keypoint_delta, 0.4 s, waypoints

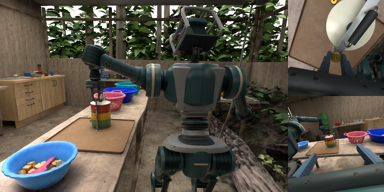R 434 112 1237, -100 7 0, -1 -8 100, 110. L -307 233 1029, 0 100 0, 98 0 22, 26. Base. Camera 459, 0 20 98, 100 -2 0

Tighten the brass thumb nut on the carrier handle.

R500500500 L501498500469500477529500523 B500500500
